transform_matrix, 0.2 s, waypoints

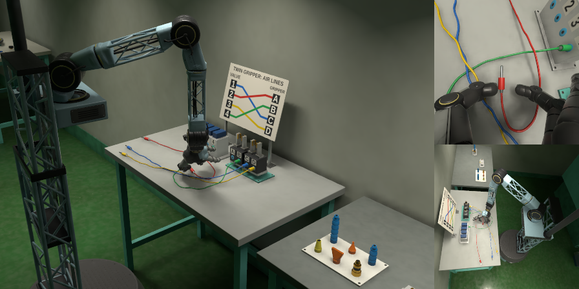R 592 -72 41, 24 56 -80, 97 -9 23, 32, tips 0 -29 158, 30 125 157, 0 26 160, -30 119 162. Base. Camera -448 -1943 1116, 48 77 -41, 85 -53 0
matrix: -0.052 0.970 0.239 0.592 0.826 -0.093 0.556 -0.072 0.561 0.227 -0.796 0.041; gripper: 0.032; thumb: 0.000 -0.029 0.158; index: 0.030 0.125 0.157; middle: 0.000 0.026 0.160; ring: -0.030 0.119 0.162
base: 0.000 0.000 0.000

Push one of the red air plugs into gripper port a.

matrix: -0.078 0.980 0.183 0.592 0.861 -0.027 0.508 -0.072 0.503 0.197 -0.842 0.034; index: 0.030 0.124 0.157; ring: -0.030 0.124 0.156
